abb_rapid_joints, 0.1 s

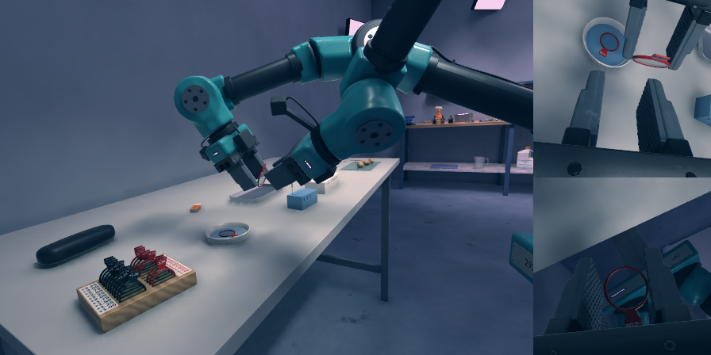R joints -8 59 50 158 -104 38, 691 -107 139, -47 -15 -87, -31 -89 33, 37. L joints -32 39 112 38 -29 156, 626 -55 155, 80 -34 -49, -21 -93 30, 30. Camera 530 457 253, 23 -95 -20, -97 -22 -7
T_ROB_R: MoveAbsJ [-8.0,59.5,50.5,157.5,-103.9,37.7], vmax, fine, tool0;
T_ROB_R: g_MoveTo 37.0;
T_ROB_L: MoveAbsJ [-32.0,38.7,112.4,37.6,-29.4,155.9], vmax, fine, tool0;
T_ROB_L: g_MoveTo 29.8;

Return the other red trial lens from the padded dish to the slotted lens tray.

T_ROB_R: MoveAbsJ [-8.0,59.4,50.5,157.5,-103.8,37.7], vmax, fine, tool0;
T_ROB_R: g_MoveTo 32.2;
T_ROB_L: MoveAbsJ [-33.4,39.8,112.2,32.9,-30.7,157.7], vmax, fine, tool0;
